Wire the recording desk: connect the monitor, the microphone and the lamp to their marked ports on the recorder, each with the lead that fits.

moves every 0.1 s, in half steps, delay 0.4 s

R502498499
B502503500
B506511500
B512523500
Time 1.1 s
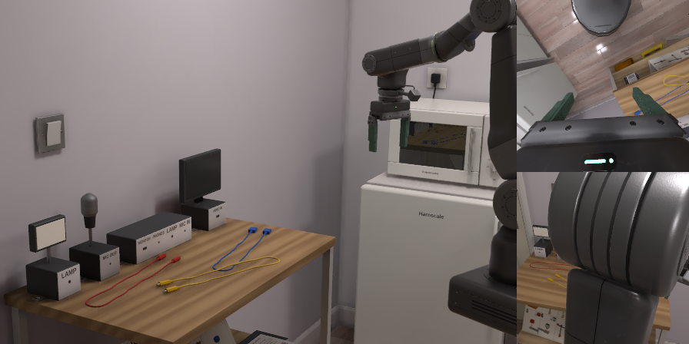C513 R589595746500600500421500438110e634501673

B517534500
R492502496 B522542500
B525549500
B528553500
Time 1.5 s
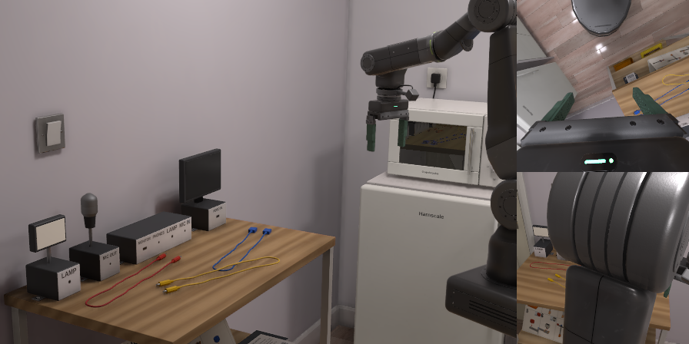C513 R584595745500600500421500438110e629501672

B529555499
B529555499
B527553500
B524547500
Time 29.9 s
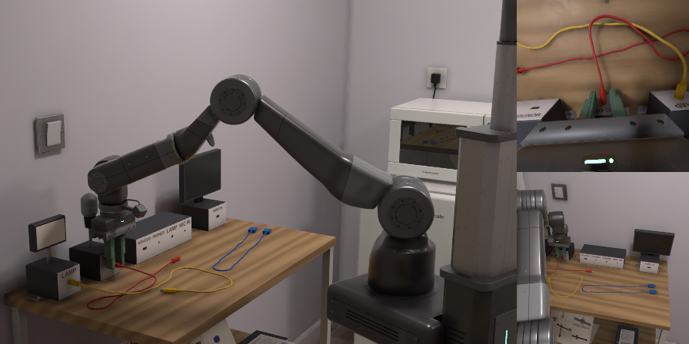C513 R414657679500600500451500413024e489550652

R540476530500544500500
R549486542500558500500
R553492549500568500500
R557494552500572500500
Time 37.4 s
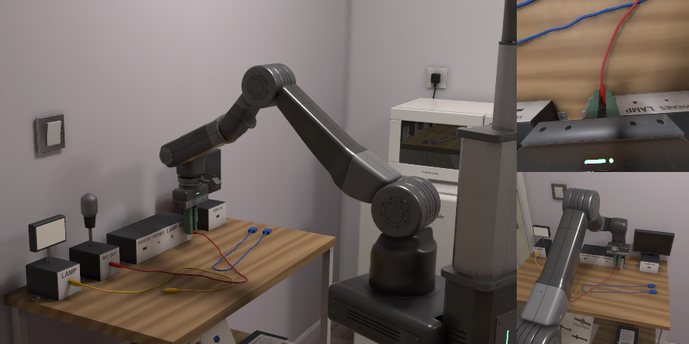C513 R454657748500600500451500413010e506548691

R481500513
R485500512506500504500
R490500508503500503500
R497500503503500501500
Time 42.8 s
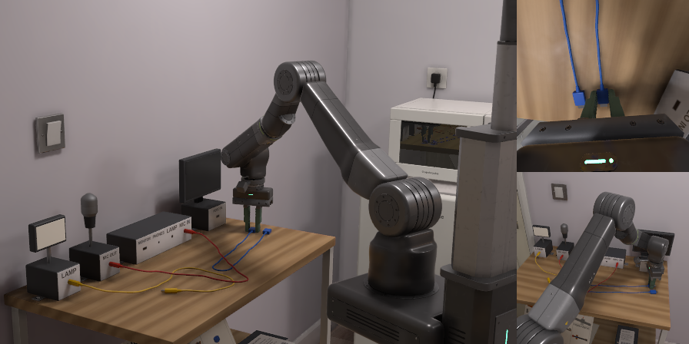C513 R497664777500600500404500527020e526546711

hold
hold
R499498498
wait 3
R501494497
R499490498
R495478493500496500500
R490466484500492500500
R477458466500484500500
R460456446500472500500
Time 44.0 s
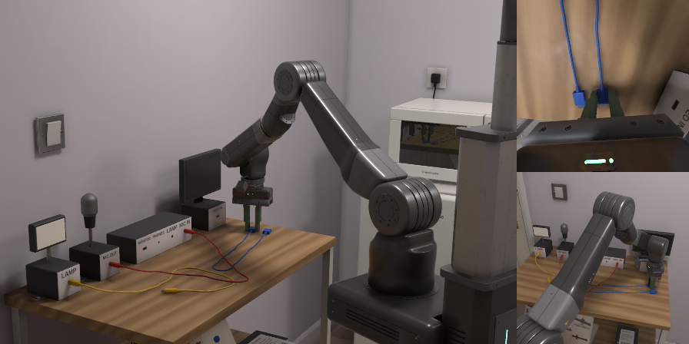C513 R497664776500600500404500527020e526546711

R444458426500462500500
R433464413500456500500
R429474406500452500500
R428484405500450500500
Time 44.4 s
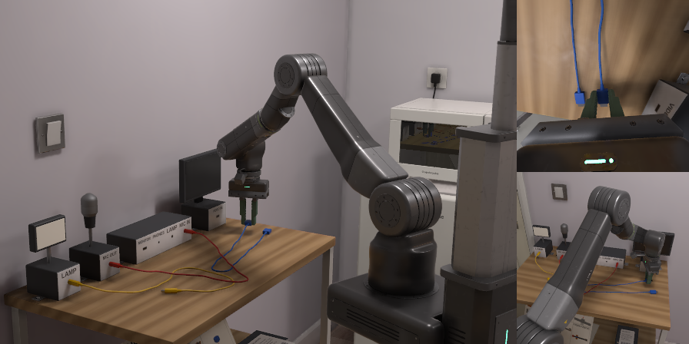C513 R492655770500600500401500514020e525540704

R427494403498450501500
R427500403498450501500
R425504403500450500500
R425504403500450500500
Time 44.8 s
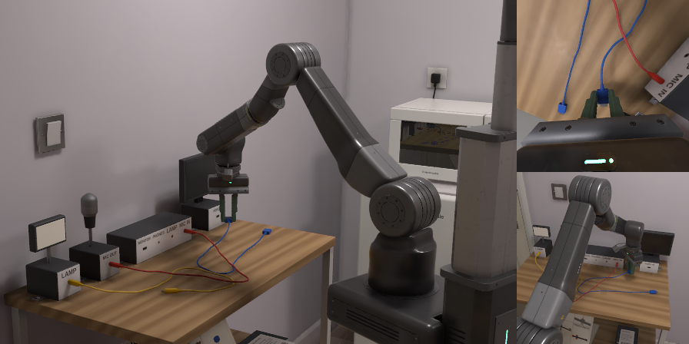C513 R476650750500600501402500479020e520533691

R425504403498450501500
R426504405498452501500
R430506410499454503500
R436508421499458503500
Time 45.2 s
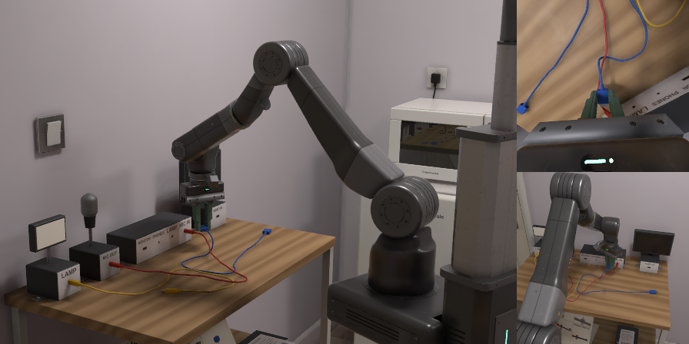C513 R459651728501600501418501443020e512533679

R447512447500468500500
R458516470500480500500
R469518492
R480516505501498502500
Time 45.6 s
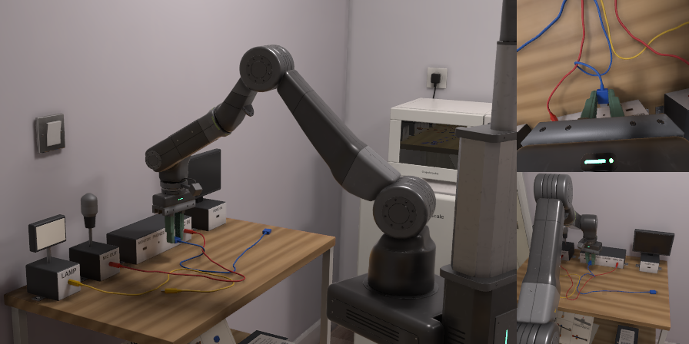C513 R443652709500600500443500418020e504536668

R491510505
R497502503
R501500502
hold
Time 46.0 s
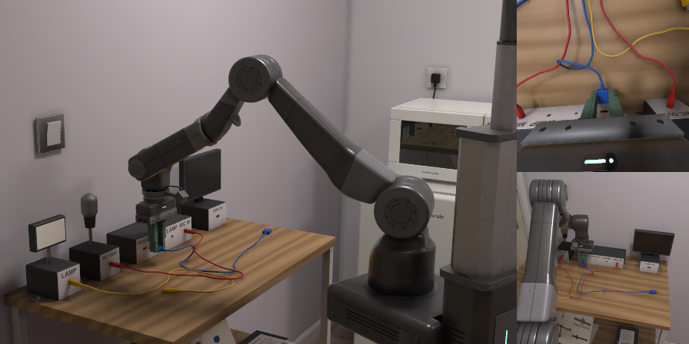C513 R436656706500600500450500413020e499541667

hold
hold
hold
hold
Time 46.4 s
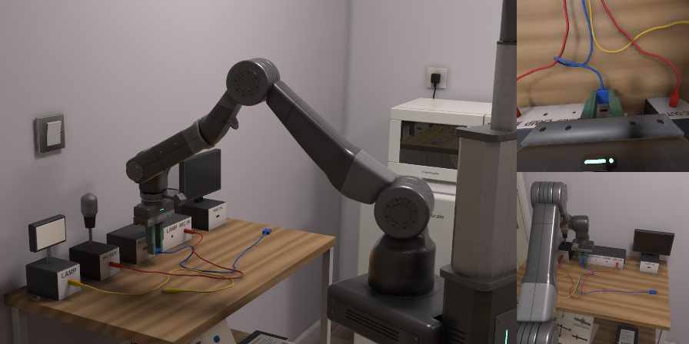C513 R435657706500600501450501413020e498542667

R504498501
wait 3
R501498502
R499498503
R495498504498500501500
R492496507
R490496508
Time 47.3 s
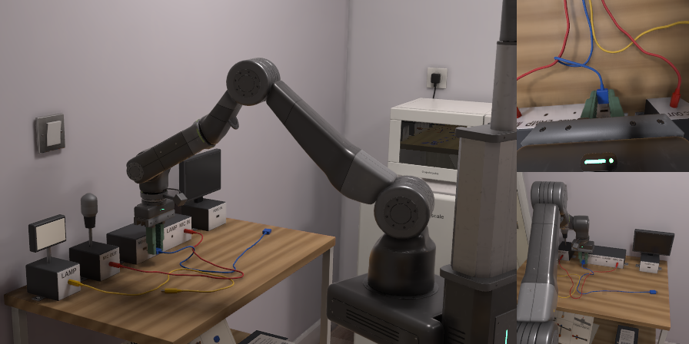C513 R435657706500600501450501413020e498542667

R490498508
R488498508503500503500
R482498510504500505500
R478498514503500508500
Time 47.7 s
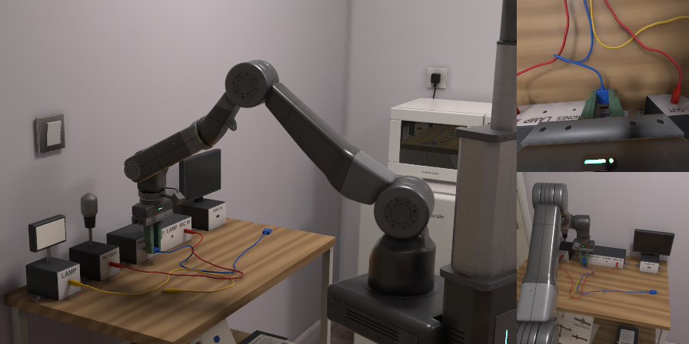C513 R433657708500600500451500413020e497544668

R474498516503500509500
R472498516505500509500
R471498519
hold
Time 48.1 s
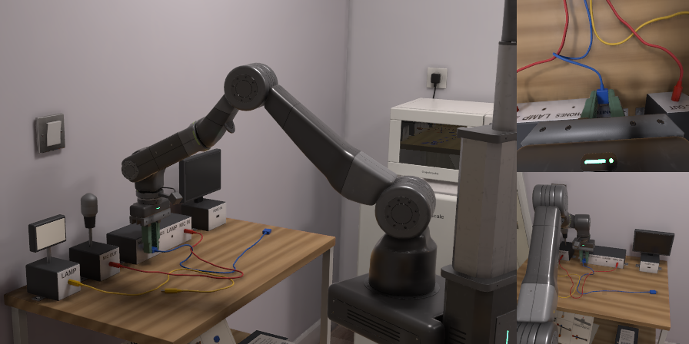C513 R432657708500600500451500413020e496546669

hold
R476498515
hold
hold
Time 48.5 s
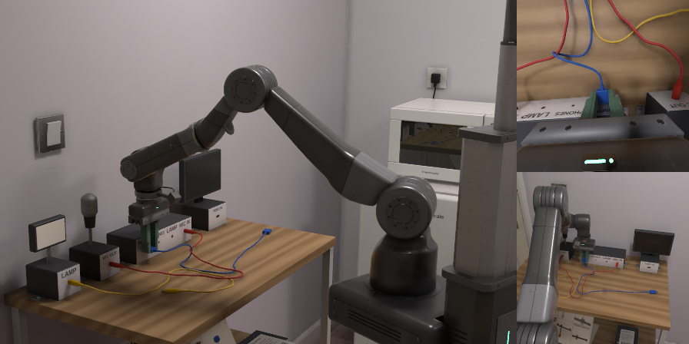C513 R431657709501600500451500413020e496547669

R479498514
R482498510505500507500
R490498508502500506500
R497498503501500502500
R501498502
R504498499500500500500
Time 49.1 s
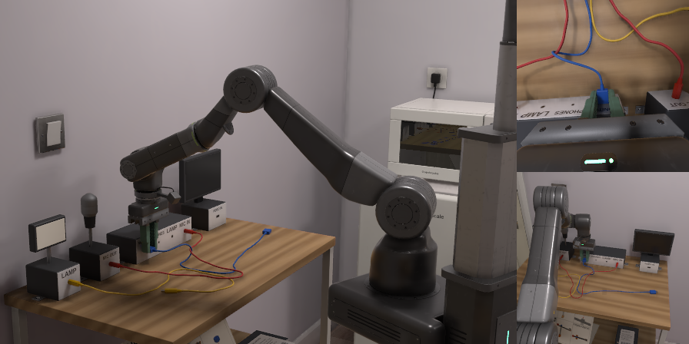C513 R431657709500600500451500413020e496546669

hold
hold
R504498499500500500514
hold
